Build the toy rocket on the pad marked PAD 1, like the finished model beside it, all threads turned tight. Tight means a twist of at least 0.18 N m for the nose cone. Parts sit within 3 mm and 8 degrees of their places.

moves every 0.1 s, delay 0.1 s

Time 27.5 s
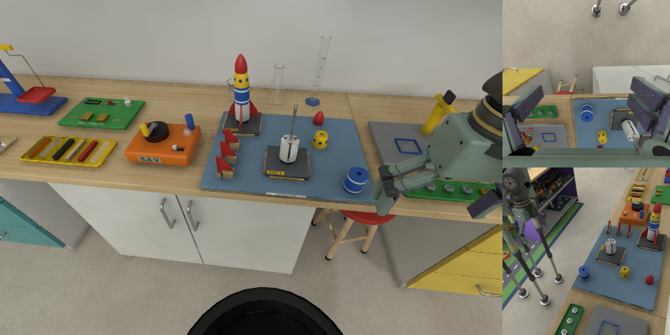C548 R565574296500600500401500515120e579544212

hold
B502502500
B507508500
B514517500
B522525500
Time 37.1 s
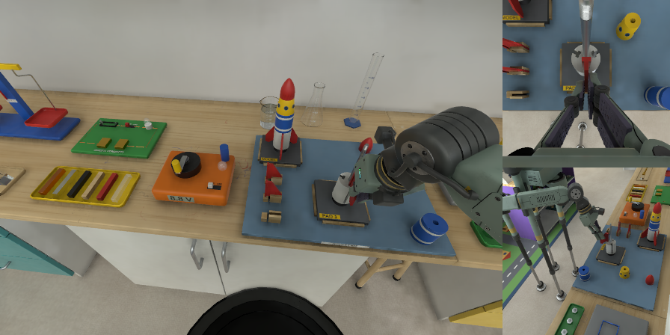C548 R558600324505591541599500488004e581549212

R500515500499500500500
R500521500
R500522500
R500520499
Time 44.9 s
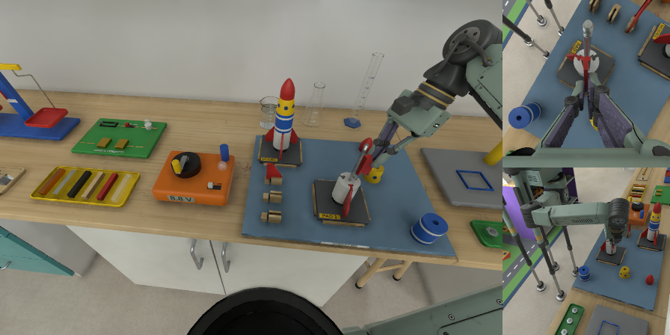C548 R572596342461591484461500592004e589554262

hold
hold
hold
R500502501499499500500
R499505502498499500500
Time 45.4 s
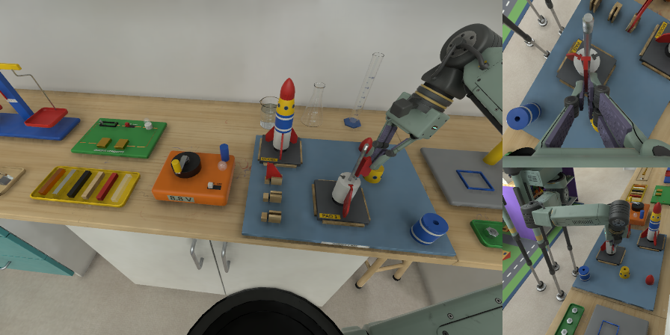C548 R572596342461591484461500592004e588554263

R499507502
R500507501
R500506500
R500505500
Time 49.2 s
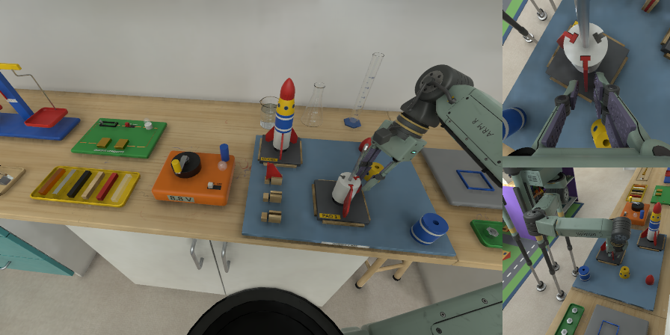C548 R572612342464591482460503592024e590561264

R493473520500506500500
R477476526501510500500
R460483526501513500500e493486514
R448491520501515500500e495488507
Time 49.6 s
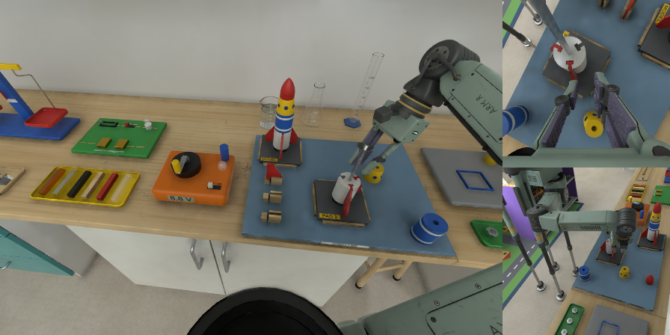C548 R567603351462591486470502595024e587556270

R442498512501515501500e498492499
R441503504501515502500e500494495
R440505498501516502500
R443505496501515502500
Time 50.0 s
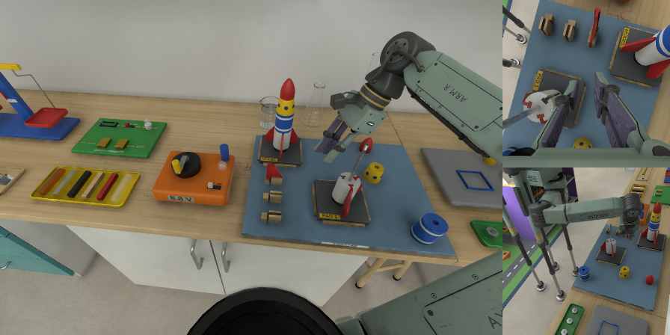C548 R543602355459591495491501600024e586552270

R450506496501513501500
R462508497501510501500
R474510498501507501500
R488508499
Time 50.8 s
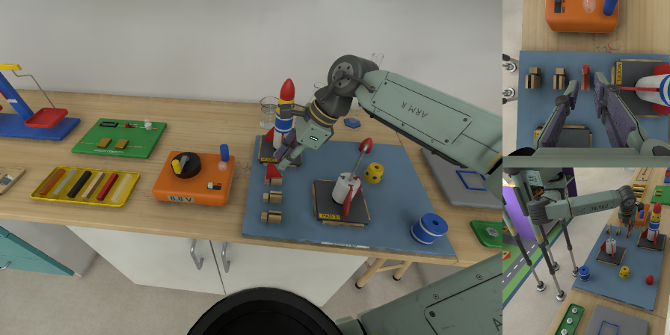C548 R522607354458591504510500600024e586551270

hold
R500508499500501500500
R500517499
R500522499500501500500e501504500
R500522500e501505501
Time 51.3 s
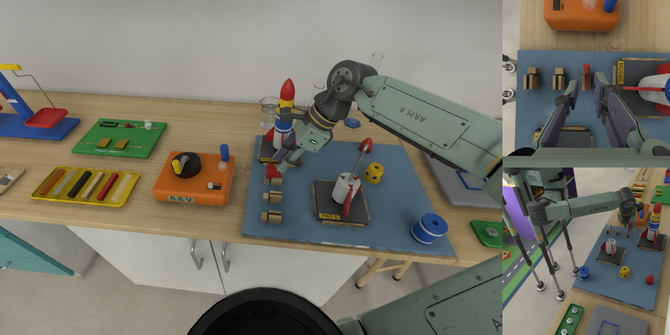C548 R522611354458591504511500599024e587552269

R500517499500501499500
R500513499
R500507500
hold
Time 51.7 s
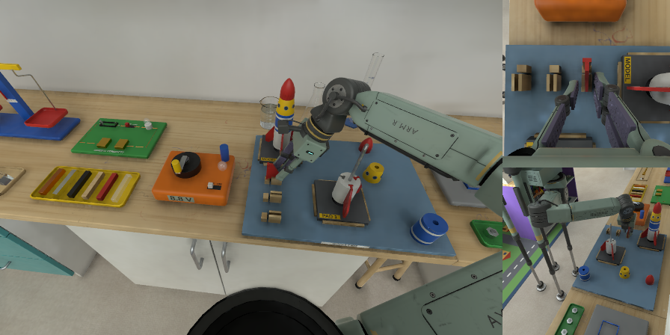C548 R522618354459591505512500599024e587554270

hold
hold
R500500500500500500476
hold
hold
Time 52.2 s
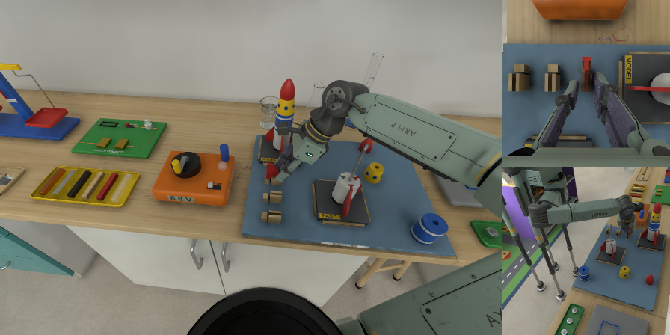C548 R522618354459591505512500599019e587554270

hold
hold
hold
hold
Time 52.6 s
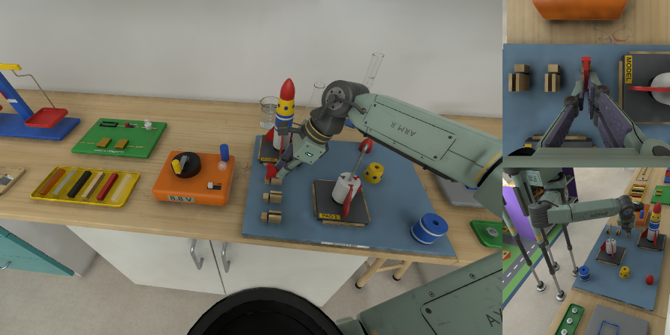C548 R522618354459591505512500599004e587554270

hold
R500495500
R500486500
R501479500500501500500
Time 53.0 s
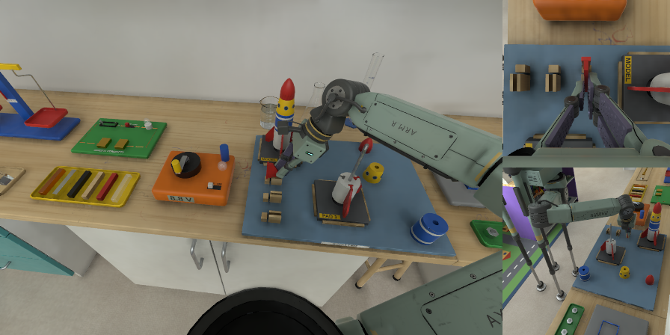C548 R522615354458591505512500599004e587553270

R501477500500503500500
R503480500500510500500
R505485499500522500500e501489480
R509488498500534501500e505497471
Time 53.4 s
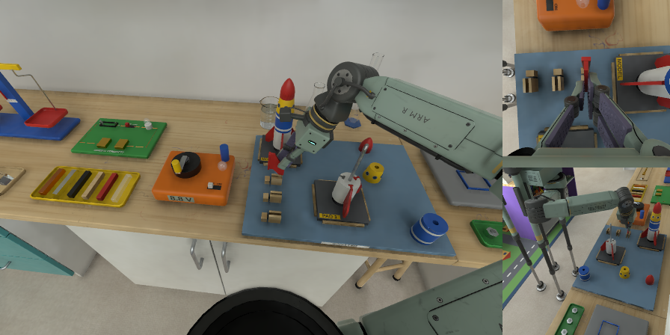C548 R523607354460591511527500596004e586548265

R511490498500542501500e504496468
R512491498500547500500e502494471
R512491497500549500500e502500478
R512491497500549500500e503505487
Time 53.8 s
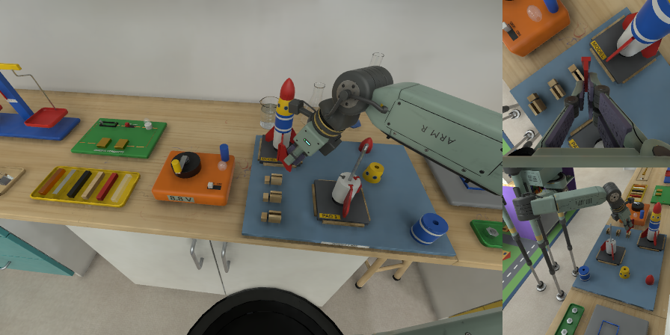C548 R528603353475591534580500560004e588547253

R514492498500549501500e499498494
R514492498500551500500e498494503
R513491497500550500500e498497514
R512492496500549500500e498500524
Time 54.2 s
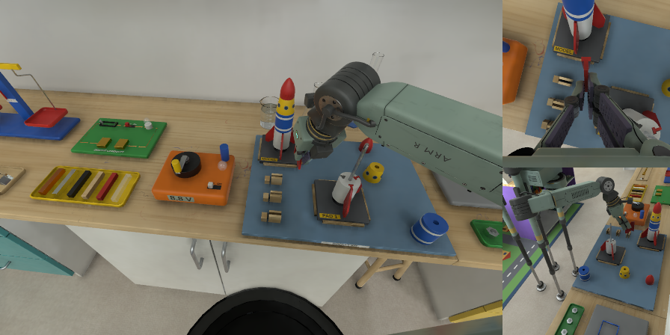C548 R534600351502591542600500495004e587546254

R513492496500550500500e496501531
R513493496500550500500e491493534
R513493495499551500500e490495537
R513493495499551500500e487489535
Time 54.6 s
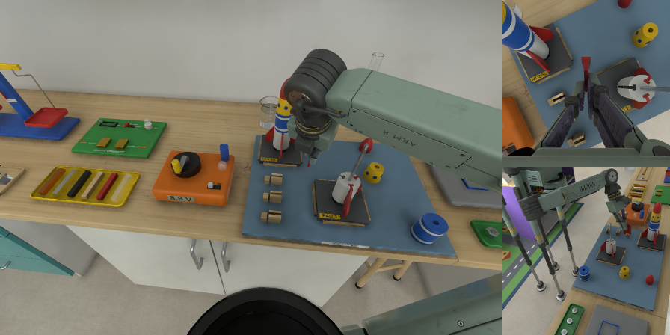C548 R539596350529590531572501431004e585545266

R512495495499550500500e484483530
R512495495499549499500e482478526
R512495494499549499500e483482522
R512496494500549500500
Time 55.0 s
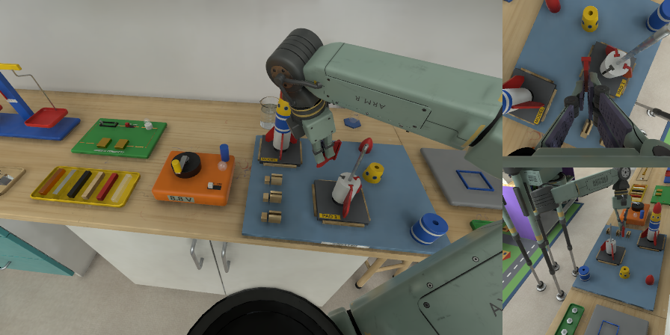C548 R544594347542591504511500401004e579539277

R511497494500548500500
R509498495500543500500
R507500496500536500500
R505504498500525500500e495494503
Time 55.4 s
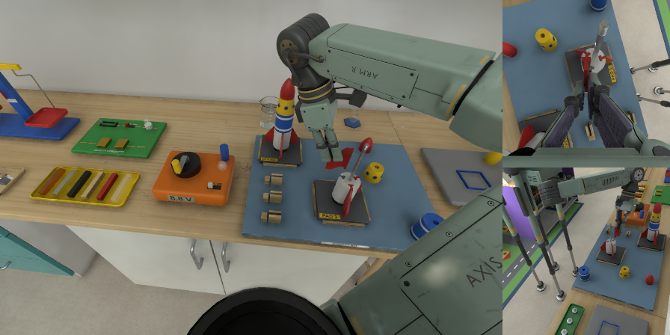C548 R548593345537591479451499413004e575535282

R503509499500514500500
R501509500
R500505499501501500500
hold
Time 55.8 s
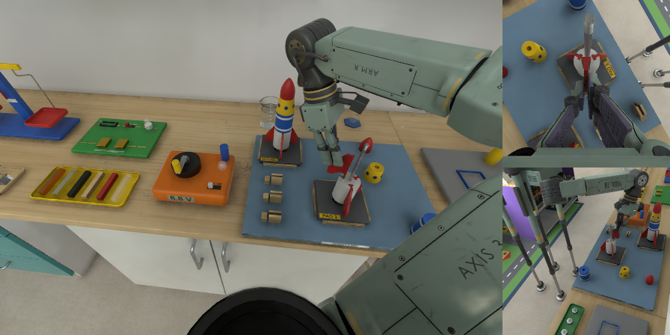C548 R549596345534591475441500419004e574535282

R500500500500500500500
hold
hold
R500502500
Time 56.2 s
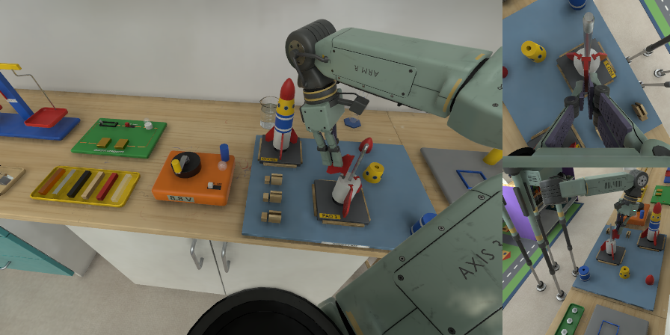C548 R549596345534591475441500420004e574535283

R499504500
R499507500500501500500
R500507500
R500506500
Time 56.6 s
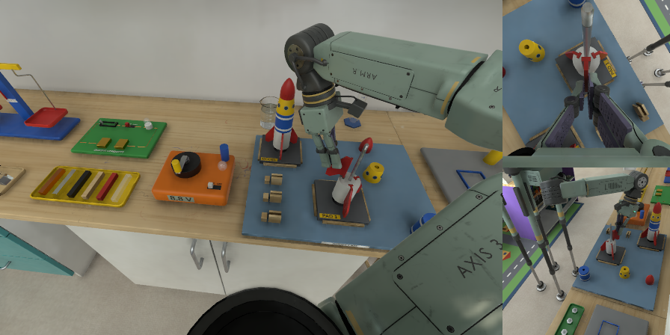C548 R549599345534591474440500420004e574536283

R500505500
hold
hold
R500500500
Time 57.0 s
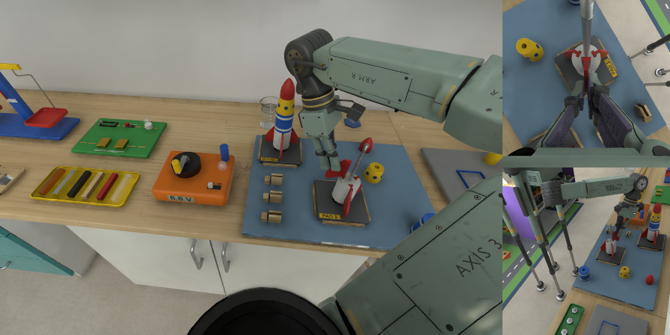C548 R549600345534591475440500420004e574536283

hold
R500501500
R500507500501500500500
R500514500
R500520500
R500523500
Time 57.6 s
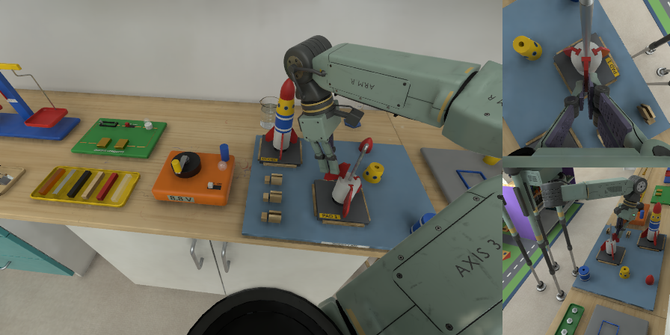C548 R549605345534591475440500420004e575538284

R500521500
R500518500
R499513500
R500508500
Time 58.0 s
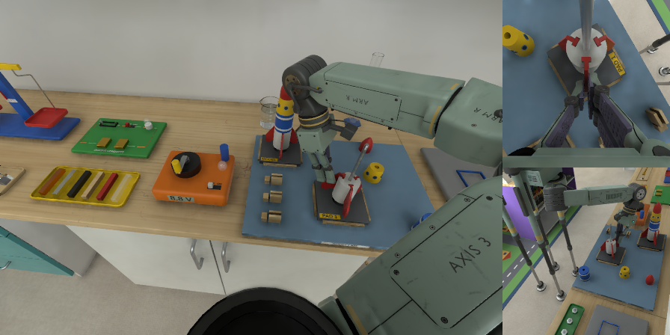C548 R549613345534591475440500420004e576541285

R500504500
hold
R500501500500500500500
hold
R500501500500500500540
R500501500500500500540
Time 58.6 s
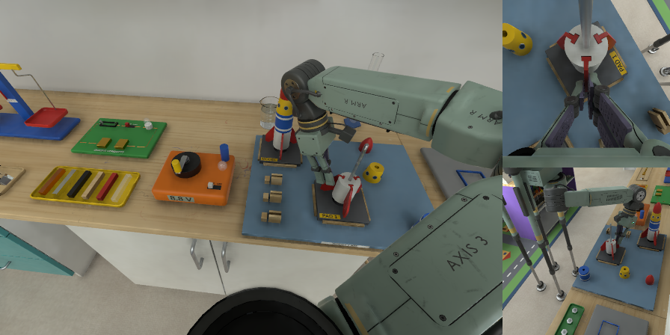C548 R549613345534591475440501420004e576542286

R500500500500500500540
R499499500500500500540
R499497500500500500540
R497491502500500500540
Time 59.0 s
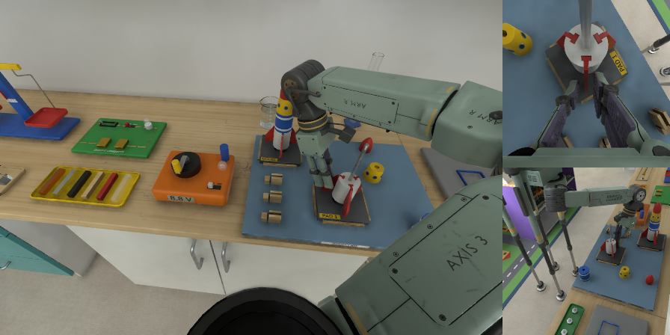C548 R548613345534591475440501420032e576541286

R497482503501500501536
R504470497502500503500
R515462488503501505500e509488469
R529463478505501507500
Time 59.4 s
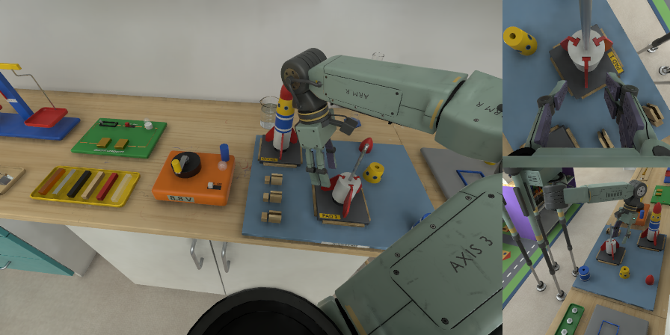C548 R549604344532592477440501420067e577537279

R540472473506500509500
R550482470507500510500
R553491471507500511500
R554500472507500510500e516525441
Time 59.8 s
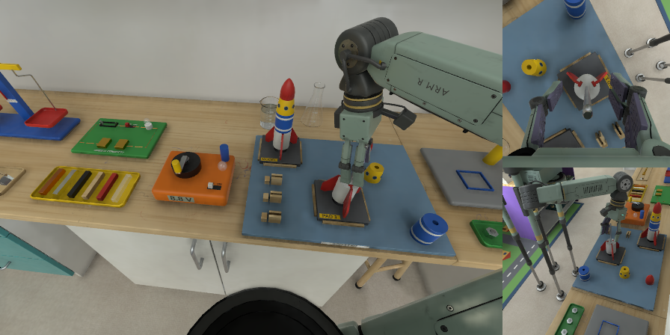C548 R566594333519597486439501420072e584539254

R554507472506500510500
R553512473506500508500
R553515473505500507500
R546517476504499506500
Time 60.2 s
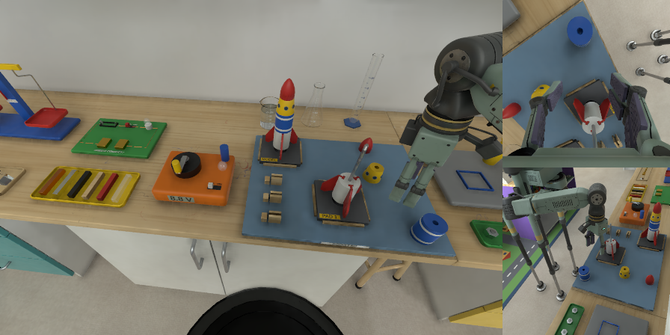C548 R588597321506600495440500420072e588551233

R538518479503500505500
R525518485
R514515492501500500500
R506509497
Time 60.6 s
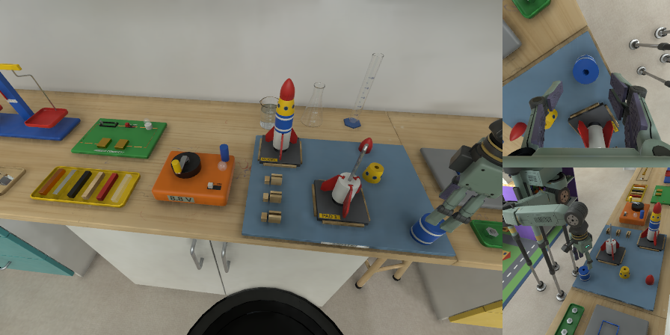C548 R602604314500600499440499420072e588558226

R502503499500500500500
R500500500
hold
R499501501
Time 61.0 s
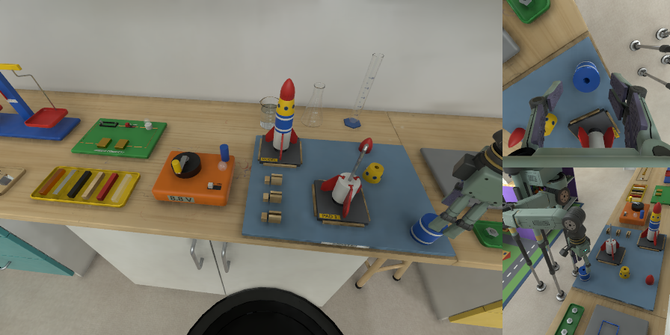C548 R603606313500600499440499420072e588558225

R499510500
R499520500
R499526500
R498527501e502516497
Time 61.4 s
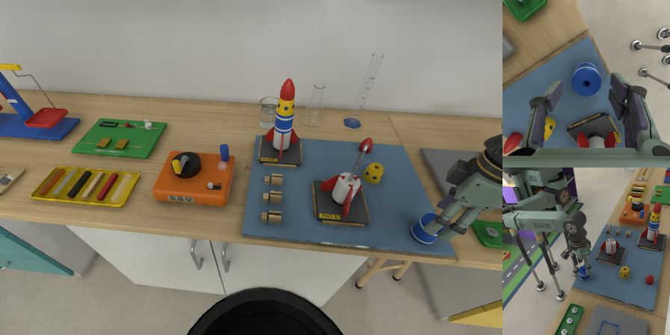C548 R602612313500600499440499420072e589561225

R499523500e502515498
R500516500
hold
R500503500
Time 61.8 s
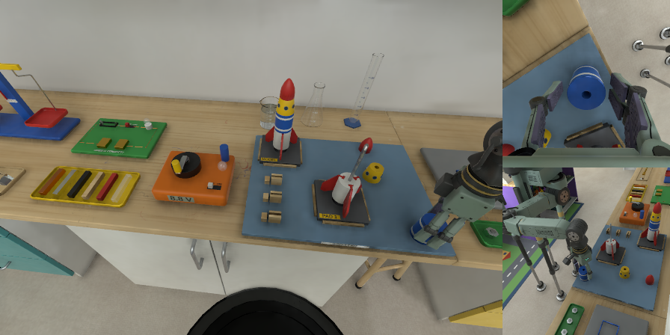C548 R602619313500600499440499420072e589565224

hold
R500500500
R500499500501500500469
hold
R500500500
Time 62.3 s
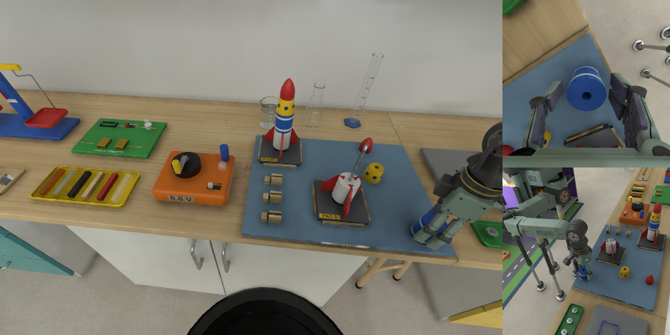C548 R602619313500600500440500420068e589566224

hold
hold
hold
hold
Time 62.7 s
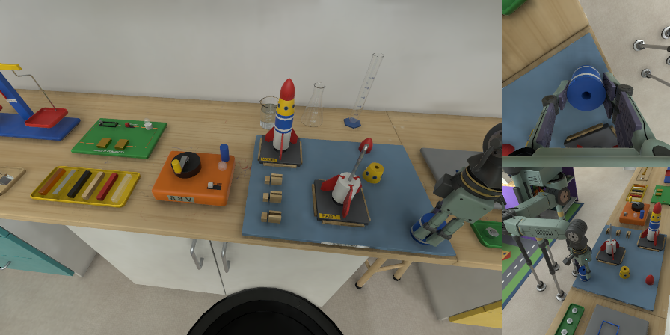C548 R602619313500600500440500420049e589566224

hold
R500498500500500500490
R499488500
R498475501
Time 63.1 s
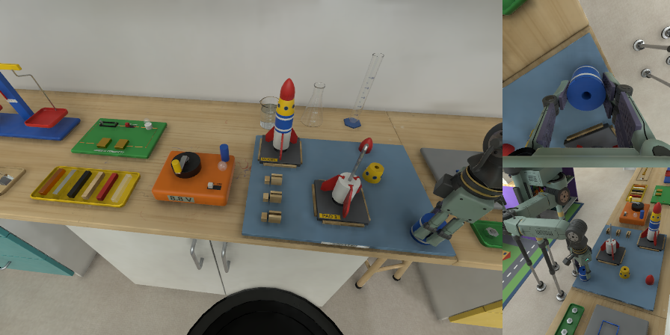C548 R602619313500600500440500420048e589565224

R490460505
R481449510
R472444515
R468445517
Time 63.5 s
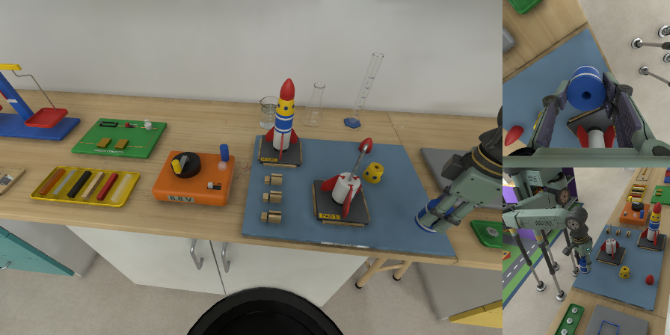C548 R597601316500600500440500420048e588554228

R466446518500500501500
R465447519
R463448520e493474527
R461450520e497486534
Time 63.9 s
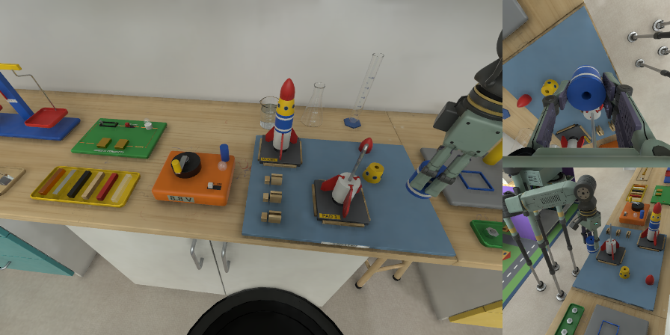C548 R583579324500600500440500420048e585542238

R458455522e498493540
R458464522e497494541
R462478521e495493536
R468493517500500499500e495494526
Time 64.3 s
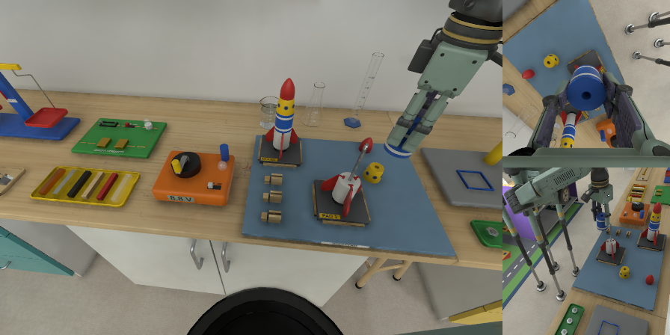C548 R566562333499600500440500420048e584538254

R481507511e497498513
R492513505500500500500e498497500
R499510501e499497496
hold
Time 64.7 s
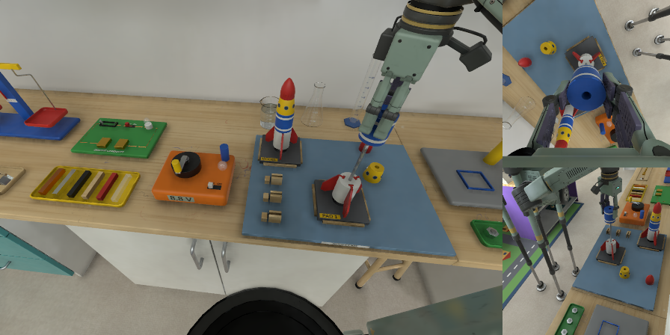C548 R559564337500600500440500420048e583537256

hold
hold
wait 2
R501500499
hold
